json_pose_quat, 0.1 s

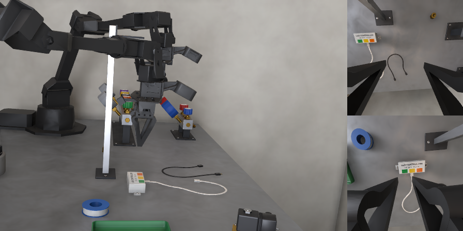R 376 -56 121, -1 0 -100, -10 99 1, 24. L 403 122 195, 0 4 -100, -2 100 4, 66. Camera 392 -953 361, 6 98 -19, 100 -4 8
{"right": {"position": [0.376, -0.056, 0.121], "rotation": [0.007, 0.050, -0.999, -0.002], "gripper": 0.024}, "left": {"position": [0.403, 0.122, 0.195], "rotation": [0.001, -0.008, 1.000, 0.020], "gripper": 0.066}}

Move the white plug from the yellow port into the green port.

{"right": {"position": [0.399, -0.046, 0.096], "rotation": [0.004, 0.060, -0.998, -0.003]}, "left": {"position": [0.402, 0.122, 0.195]}}
